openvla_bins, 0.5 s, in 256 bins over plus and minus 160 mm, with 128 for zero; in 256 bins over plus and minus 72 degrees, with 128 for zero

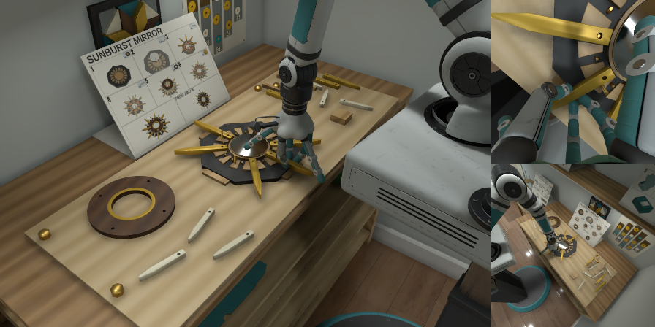R 115 -10 1135, -1 80 60, 61 -47 64, 19, tips 0 -16 148, 112 -36 130, 10 15 148, -10 15 148, -114 -37 128. Base. Camera 743, 1 -78 -62

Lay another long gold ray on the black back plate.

128 130 130 128 128 128 25 128 127 129 128 128 128 128 128 128 128 129 128 128 128 128 128 128 128
